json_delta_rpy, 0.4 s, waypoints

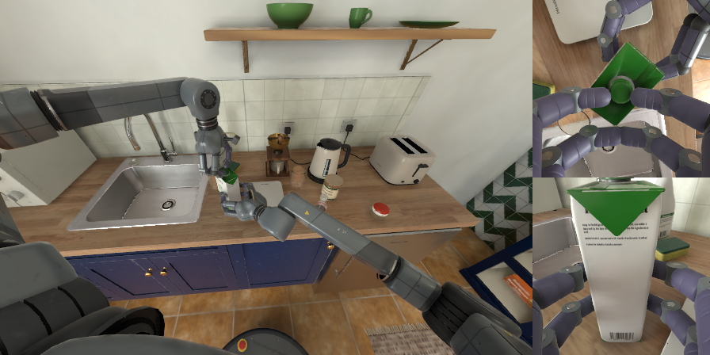R 551 296 83, 48 83 -28, 86 -51 0, 50, tips 22 -35 176, 22 34 175, -22 34 176, -22 -36 176. L 558 337 188, 1 0 -100, -99 -11 -1, 18, tips 23 18 157, 22 -20 157, -22 -6 155, -22 6 155. Camera 129 25 610, 71 22 -67, 29 -96 0

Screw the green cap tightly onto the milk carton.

{"right": {"position": {"x": 0.2, "y": 0.0, "z": -0.4}, "rotation": {"roll": -0.1, "pitch": 0.1, "yaw": 0.3}, "grip": 0.24, "thumb": {"thumb_x": -0.1, "thumb_y": 11.4, "thumb_z": -3.0}, "index": {"index_x": 0.0, "index_y": -15.5, "index_z": -3.6}, "middle": {"middle_x": 0.0, "middle_y": -16.3, "middle_z": -3.8}, "ring": {"ring_x": 0.0, "ring_y": 17.2, "ring_z": -4.2}}, "left": {"position": {"x": 1.1, "y": 0.0, "z": -0.5}, "rotation": {"roll": -0.1, "pitch": 0.0, "yaw": 0.1}, "grip": 0.02, "thumb": {"thumb_x": -0.3, "thumb_y": -20.7, "thumb_z": -13.2}, "index": {"index_x": 2.0, "index_y": 31.1, "index_z": -21.5}, "middle": {"middle_x": 0.0, "middle_y": 27.0, "middle_z": -20.1}, "ring": {"ring_x": 0.0, "ring_y": -26.9, "ring_z": -21.1}}}
